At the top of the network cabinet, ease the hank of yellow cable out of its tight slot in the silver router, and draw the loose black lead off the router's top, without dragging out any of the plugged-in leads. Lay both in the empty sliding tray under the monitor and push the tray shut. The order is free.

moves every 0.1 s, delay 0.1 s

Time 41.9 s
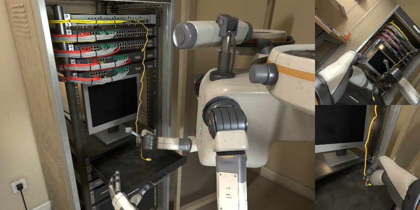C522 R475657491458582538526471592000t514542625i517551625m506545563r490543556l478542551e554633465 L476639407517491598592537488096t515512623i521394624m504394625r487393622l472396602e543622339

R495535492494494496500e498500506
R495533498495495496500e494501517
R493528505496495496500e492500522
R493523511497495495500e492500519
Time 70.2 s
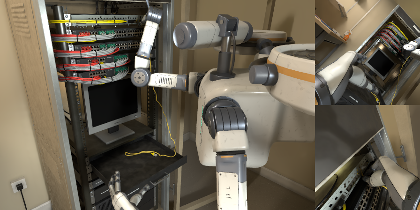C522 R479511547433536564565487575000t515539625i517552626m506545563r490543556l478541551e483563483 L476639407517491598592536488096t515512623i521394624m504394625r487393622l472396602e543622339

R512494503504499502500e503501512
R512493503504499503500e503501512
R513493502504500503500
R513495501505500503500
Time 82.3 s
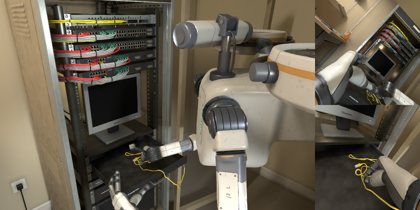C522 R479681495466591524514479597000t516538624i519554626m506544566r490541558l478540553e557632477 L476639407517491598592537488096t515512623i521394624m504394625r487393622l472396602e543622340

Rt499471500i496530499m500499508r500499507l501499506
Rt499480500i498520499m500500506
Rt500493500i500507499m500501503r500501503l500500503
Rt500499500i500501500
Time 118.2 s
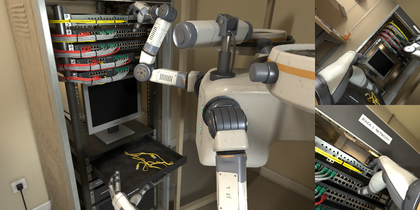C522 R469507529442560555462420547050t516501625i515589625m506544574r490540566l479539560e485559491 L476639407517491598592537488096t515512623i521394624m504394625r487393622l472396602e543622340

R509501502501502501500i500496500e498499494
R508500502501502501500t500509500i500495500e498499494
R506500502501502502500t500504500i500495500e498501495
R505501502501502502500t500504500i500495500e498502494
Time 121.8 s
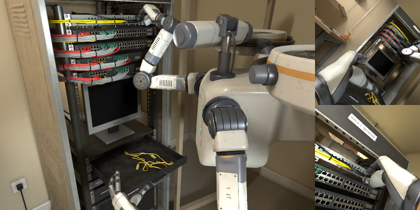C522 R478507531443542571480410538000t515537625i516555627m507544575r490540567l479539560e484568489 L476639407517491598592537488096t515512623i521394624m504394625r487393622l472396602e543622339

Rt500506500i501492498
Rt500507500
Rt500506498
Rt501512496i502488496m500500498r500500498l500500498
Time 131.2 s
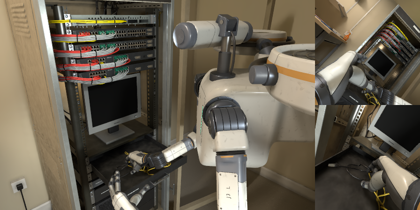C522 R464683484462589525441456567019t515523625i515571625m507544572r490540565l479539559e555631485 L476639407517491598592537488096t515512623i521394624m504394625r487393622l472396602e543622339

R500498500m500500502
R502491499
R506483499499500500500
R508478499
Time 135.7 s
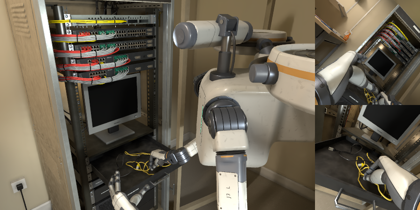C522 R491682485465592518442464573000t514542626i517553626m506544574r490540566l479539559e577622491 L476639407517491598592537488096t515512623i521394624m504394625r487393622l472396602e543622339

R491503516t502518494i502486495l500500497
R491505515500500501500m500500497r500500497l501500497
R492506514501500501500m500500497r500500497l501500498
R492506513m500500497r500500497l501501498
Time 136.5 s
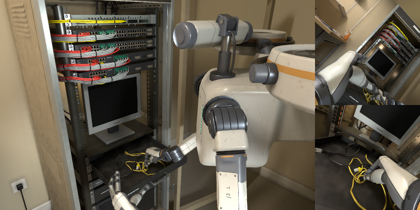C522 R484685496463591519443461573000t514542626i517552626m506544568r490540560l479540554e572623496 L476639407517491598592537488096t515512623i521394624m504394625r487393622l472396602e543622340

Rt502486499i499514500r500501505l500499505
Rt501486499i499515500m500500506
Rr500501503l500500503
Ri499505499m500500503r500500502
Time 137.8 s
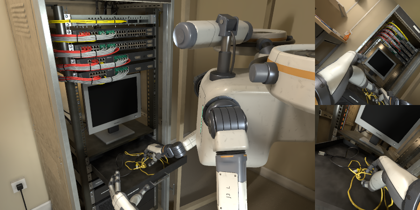C522 R487677494462591518438461568015t515526625i515567625m506544574r490541566l479539560e576618500 L476639407517491598592537488096t515512623i521394624m504394625r487393622l472396602e543622340

R512483487503491500500e510487513
R512485485502490501500
R511486486502490501500
R510488488502491501500
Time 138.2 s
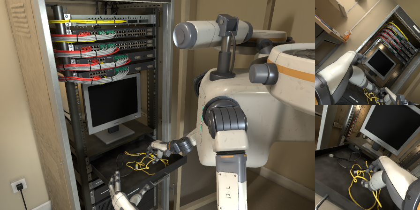C522 R492670487459590515429458557015t515526625i515568625m506544574r490541566l479539560e581613505 L476639407517490598592537488096t515512623i521394624m504394625r487393622l472396602e543622339

R508491491502493501500
R505496495
R501499498
hold
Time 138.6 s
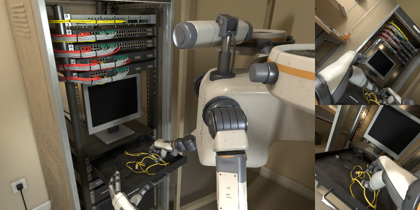C522 R494668485457589514426456551015t515526625i515568625m506544574r490541566l479539560e582610506 L476639407517491598592537488096t515512623i521394624m504394625r487393622l472396602e543622339

hold
R490503504501500501500t500502500i500499500
R480505507502500503500t500506499i500495499m500500499r500500499l500500499
R473507510504500504500t500505500i500496500m499500500r500499500l501500500
R470508511505500505500t500503499
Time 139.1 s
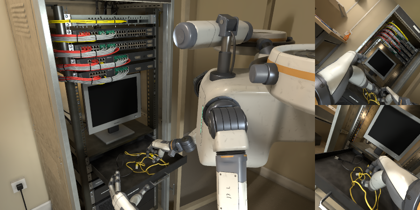C522 R489669487455588516427453550010t515529624i515565625m506544574r490541565l479539559e578614505 L476639407517491598592536488096t515512623i521394624m504394625r487393622l472396602e543622339

R468509511504500505500t500506499i500495499m500500498r500500499l500501499
R469509511504500505500t500503500i500495500m500500501r499500500l499500500e477513496
R471510510504500504500m500500501r500500501l500500501
R472512509503500503500t500502501i500497501r500500501
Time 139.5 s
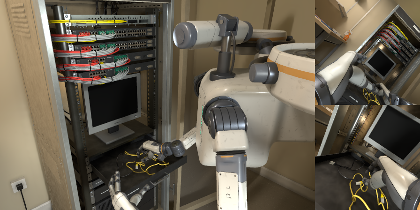C522 R475673492448583522431445547003t515534624i516560625m506544574r490540565l478539559e569620502 L476639407517491598592536488096t515512623i521394624m504394625r487393622l472396602e543622339

R473513508503501503500t500503500i501496500
R474514508503501503500t500504500i501495500
R474514507503500502500t500505500i501494500
R475513507503500502500i500495500
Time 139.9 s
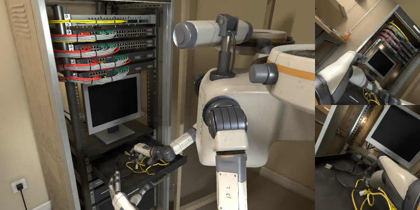C522 R463679496445579526434440545000t515537624i516556626m506544574r490540566l479539560e559625498 L476639407517491598592537488096t515512623i521394624m504394625r487393622l472396602e543622340

R479509506t499504500i500496499
R482506505501500501500t500501499i501497499
R483503505t500506498i501492498m500500499r500500499l500500499
R483502504t501505498i501494498m500500497r500500497l500500497
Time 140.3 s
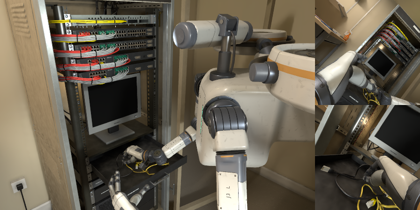C522 R454682499444578528436437544000t515540624i517552626m506544574r490540566l479539560e551627495 L476639407517491598592537488096t515512623i521394624m504394625r487393622l472396602e543622340

R484502504t500504499
R484502504501500500500m500500497r500500497l501500497
R483501505t501506498i501494498m500500497r500501498l500501498
R483501505t501510496i502489496m500500497r500501497l500501498
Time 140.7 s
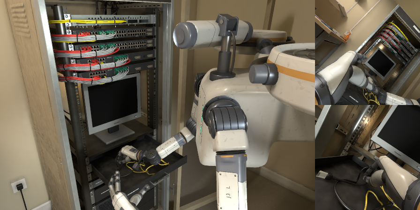C522 R446683500444577529436437543000t515540624i517551625m506544571r490540563l479539556e545628493 L476639407517491598592537488096t515512623i521394624m504394625r487393622l472396602e543622340

R484502504500500501500t501512496i502488496m500500497r500500497l500501498
R486501503m500500497r500500497l501501498
R494493501m501500497r500501497l500501498
R503485499i502488495m501500497l500501498
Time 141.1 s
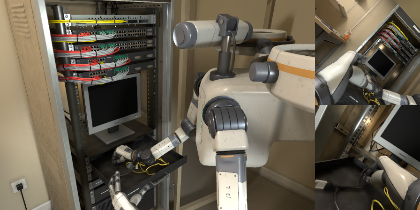C522 R440683502443577529436436543000t515540624i517550625m506544567r490541559l479541554e540628492 L476639407517491598592536488096t515512623i521394624m504394625r487393622l472396602e543622340

R508482498t502513496m500500497r500501498l500501498
R509481498m500501498r499501498
R512480497501499499500t501513496l500500499e516496513
R515480495500498498500m500501499r499501499
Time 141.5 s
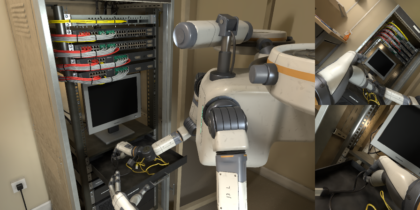C522 R443675501443577529436436543000t515541624i518550625m507544563r490542557l478542552e547627497 L476639407517490598592537488096t515512623i521394624m504394625r487393622l472396602e543622340

R518481493500497498500r500501499
R521482492500496498500
R525486489499496498500t501508497i500492497m500500499r500501499l500501499
R529491487499496497500t500504499i499496499m500500501r500500501l501500500
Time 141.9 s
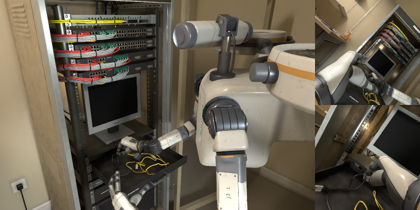C522 R452667497444579526432439540000t515541624i518551625m506545563r490543556l478542551e556624502 L476639407517490598592537488096t515512623i521394624m504394625r487393622l472396602e543622339

R532495486499496497500t501503499m500499503r500499502l501499502
R532498486499496497500t501503498m500499504r500499503l501498503e522489509
R527499488500497498500i501496498m500499503r500499503e517490507
R520499491500498499500m500500502l500499502
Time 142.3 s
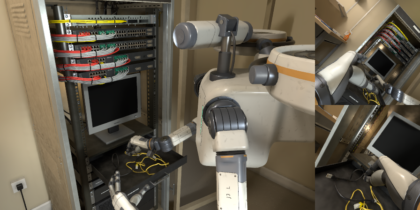C522 R467665491446582522427442536000t515540624i517551625m506544566r490542559l479540553e566619506 L476639407517491598592537488096t515512623i521394624m504394625r487393622l472396602e543622339

R510500495i501497499m500500502
R503501498t500504499r500500501
hold
hold
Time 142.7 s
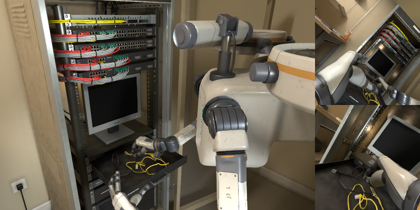C522 R469666489446582521426443535000t515540624i517552626m506544568r490541560l478540555e568618506 L476639407517491598592537488096t515512623i521394624m504394625r487393622l472396602e543622339

R509501494500499499500
R520502486
R530503479500498499500
R536504473499498499500
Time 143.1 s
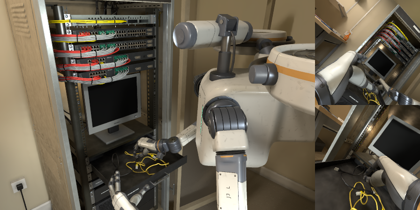C522 R475666485447582520425443534000t515540624i517552626m506544568r490541560l478540555e573617505 L476639407517491598592537488096t515512623i521394624m504394625r487393622l472396602e543622339

R539505471499498498500
R539505471500498498500e520494492
R539505472500498498500
R539506472500497498500
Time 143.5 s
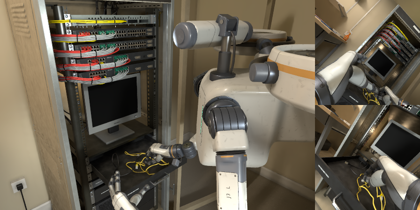C522 R492668473449584518422446532000t515540624i517552626m506544568r490541560l478540555e582615501 L476639407517491598592537488096t515512623i521394624m504394625r487393622l472396602e543622339

R537509473500497498500
R533513475500497498500t501503499
R526519479500498498500
R520524483500498497500t500503499
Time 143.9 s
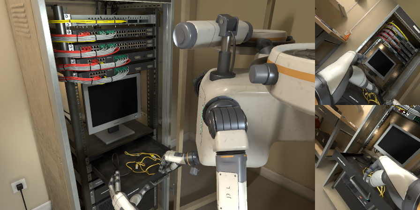C522 R508673462450585516419448528000t515540624i517552626m506544568r490541560l478540555e587614495 L476639407517491598592537488096t515512623i521394624m504394625r487393622l472396602e543622339

R511527490500498497500
R504527496
R500525501
R498520502
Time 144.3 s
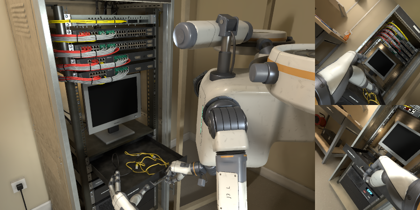C522 R512685458452587515418450527000t514540624i517552626m506544568r490541560l478540555e585617491 L476639407517491598592537488096t515512623i521394624m504394625r487393622l472396602e543622339

R498512502
hold
hold
R501500500
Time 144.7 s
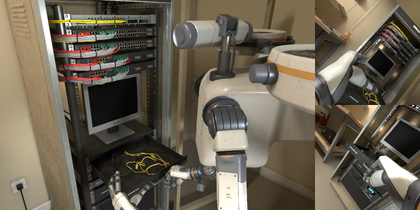C522 R512689459453587515418450527000t514540624i517552626m506544568r490541560l478540555e584618491 L476639407517491598592537488096t515512623i521394624m504394625r487393622l472396602e543622339

R500500501
R495500506
R490500511
R488500514
R487500515
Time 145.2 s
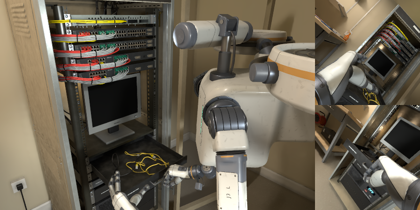C522 R508689463453587515417450527000t514540624i517552626m506544568r490541560l478540555e583618493 L476639407517491598592537488096t515512623i521394624m504394625r487393622l472396602e543622339

R482500520i501497499
R477500526501500501500
R472500533t501506498i500503501
R472500533t501506498
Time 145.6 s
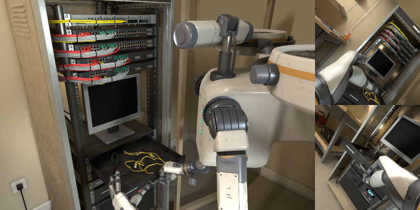C522 R502689470452587515417450526000t514536625i519546624m506544568r490541560l478540555e579618498 L476639406517490598592537488096t515512623i521394624m504394625r487393622l472396602e543622339

R472500533
R472501533501501501500i500504501
R472501533t501506498
R472500533t501505498
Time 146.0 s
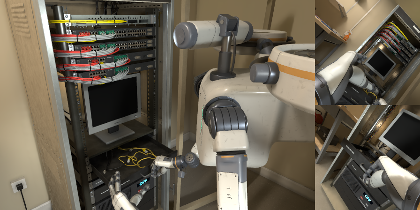C522 R491689482452586515418450526000t514536624i519546623m506544568r490541560l478540555e574617504 L476639406517491598592537488096t515512623i521394624m504394625r487393622l472396602e543622339

R471500533501500501500i500505501
R471500533t500505498
R471500533501501501500
R471500533e480499510
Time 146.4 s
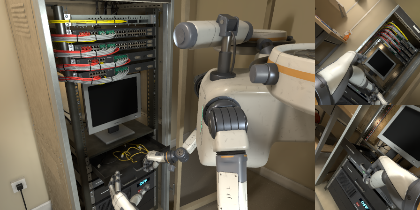C522 R481689494451586515418449525000t514536624i519545622m506544568r490541560l478540555e567617508 L476639406517491598592537488096t515512623i521394624m504394625r487393622l472396602e543622339

R472501532501501501500t501505498i500506502e480499510
R473501531
R477500527t501504499
R480500522500501501500i499506503
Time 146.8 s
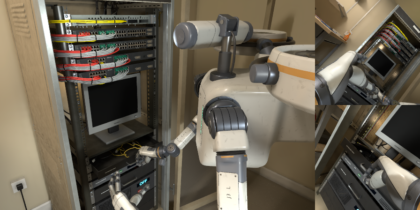C522 R470689505450585516418448525000t514536623i519546622m506544568r490541560l478540555e560616511 L476639407517490598592537488096t515512623i521394624m504394625r487393622l472396602e543622339

R483500519t500504499
R485500517i500507502
R486500517i500507502
R486500517
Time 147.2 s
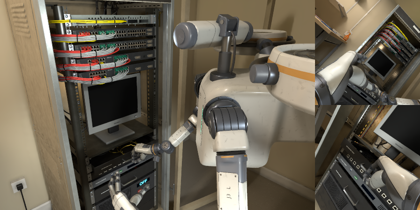C522 R464689512450585515419448526000t513535623i519545622m506544568r490541560l478540555e557617512 L476639406517491598592537488096t515512623i521394624m504394625r487393622l472396602e543622339

R486500517
R487500515t501504499
R491500511
hold
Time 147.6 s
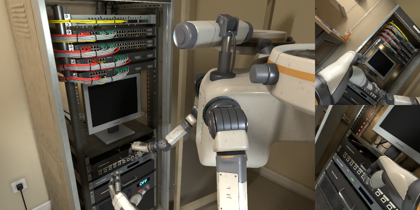C522 R460689516450585515419448526000t513536623i519546623m506544568r490541560l478540555e554617512 L476639406517491598592537488096t515512623i521394624m504394625r487393622l472396602e543622339

hold
hold
Ri500507502
R496500504t500503498
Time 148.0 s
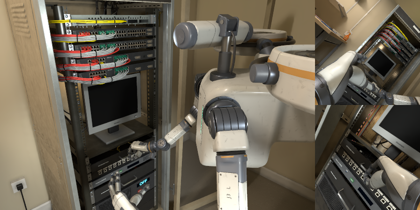C522 R460689516450585515419448526000t513536623i519546623m506544568r490541560l478540555e554617512 L476639406517490598592537488096t515512623i521394624m504394625r487393622l472396602e543622339

R495500506
R494500506501500500500
R494500507i500508503
R494500506
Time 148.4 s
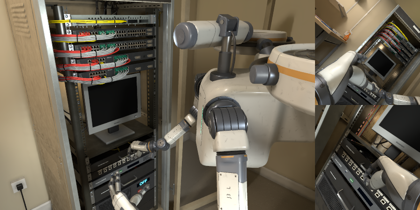C522 R459689517450585516419447525000t513535622i519545622m506544568r490541560l478540555e553617512 L476639406517491598592537488096t515512623i521394624m504394625r487393622l472396602e543622339

hold
hold
hold
hold
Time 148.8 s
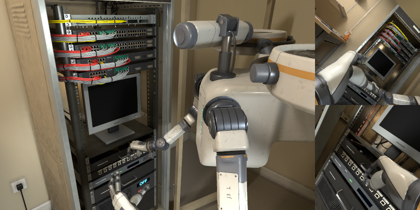C522 R459689517450585516419447525000t513535623i520545621m506544568r490541560l478540555e553617512 L476639406517490598592537488096t515512623i521394624m504394625r487393622l472396602e543622339

hold
hold
Ri500509503
hold
hold
hold
Rt501503500
hold
hold
Rt500503499
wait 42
R495500505500502501500
R494500506501504502500
R494500507501505503500i500510504
R493500508501505503500
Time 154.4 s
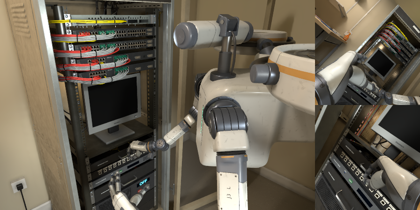C522 R459689517449584518421446528000t513534623i520543621m506544568r490541560l478540555e553618511 L476639406517490598592537488096t515512623i521394624m504394625r487393622l472396602e543622339

R492500509501505502500
R492500510502505502500
R491501511502505502500
R491501512502504502500
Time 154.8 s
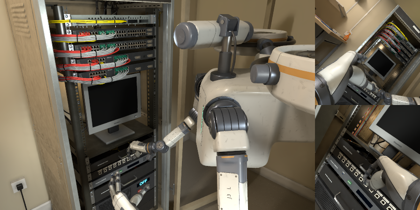C522 R458688518447582521424443531000t511532623i520539619m506544568r490541560l478540555e552620509 L477638406517490598592537488096t515512623i521394624m504394625r487393622l472396602e543622339

R492501512501503502500
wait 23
Ri501517506
hold
Rt502507499
hold
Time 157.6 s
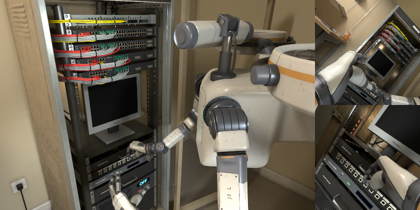C522 R457688518446581522425442532000t510532624i520537616m506544568r490541560l478540555e552620508 L477638406517490598592537488096t515512623i521394624m504394625r487393622l472396602e543622339

hold
hold
hold
hold
hold
hold
hold
hold
hold
hold
hold
hold
hold
hold
hold
hold
hold
hold
hold
hold
hold
hold
hold
hold
hold
hold
Rt502506499
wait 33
R500501504
R507500496501501499500
R512499488
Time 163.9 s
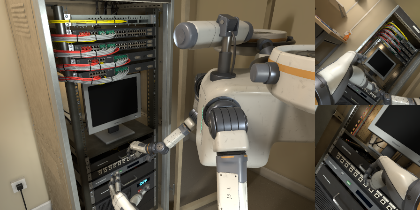C522 R459689517447581523425442532000t511536623i520545620m506544568r490541560l478540555e553620508 L476639407517491598592537488096t515512623i521394624m504394625r487393622l472396602e543622339

R517498481499500499500t502499500i500514504
R521496478t502503499i499503500
R521492478499499499500t502506498i499496498m500500499r500500499
R522487479498500498500t502503499i499497499m500500501r500500501l501500501
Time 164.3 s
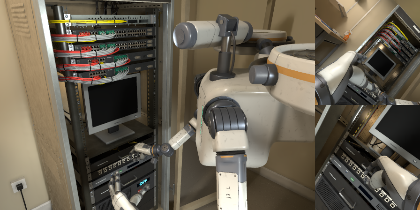C522 R467686509447582522424443532000t513539622i520554623m506544568r490541560l478540555e561619508 L476639407517491598592537488096t515512623i521394624m504394625r487393622l472396602e543622339

R523482479497501498500t501491502i498509502m500500504r500500502l501499502
R523480479497501498500t500482503i497518503m500500506r500500504l500499504e518487508
R523479479497500498500t500485502i497514502m500500505l500500504
R523479479498500497500t500484501i498515501l500500502
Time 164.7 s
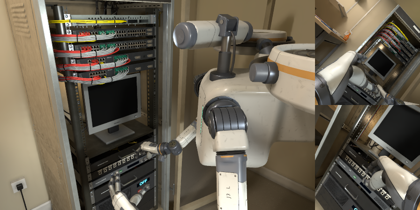C522 R477678499450585519423447535015t514526624i517568625m506544573r490541564l478539558e569614511 L476639407517491598592537488096t515512623i521394624m504394625r487393622l472396602e543622339

R521480480498501498500t501494500i499505500r500500502l501500501
R518483483498501499500t501491500i500509500
R513488488498501499500i500506500r500499501
R507493494r500499501
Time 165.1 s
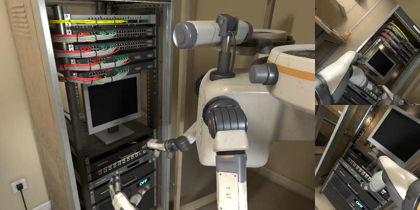C522 R486671492453587517422450537031t515515624i516579626m506544574r490541565l479539559e575610512 L476639407517491598592537488096t515512623i521394624m504394625r487393622l472396602e543622339

R502498498i499501500
Rt501500500
Rt500501500
hold
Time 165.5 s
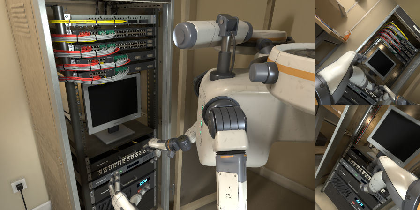C522 R486670491453587517422450538033t515514624i515580626m506544574r490540566l479539559e575610512 L476639407517491598592537488096t515512623i521394624m504394625r487393622l472396602e543622339

hold
hold
hold
hold
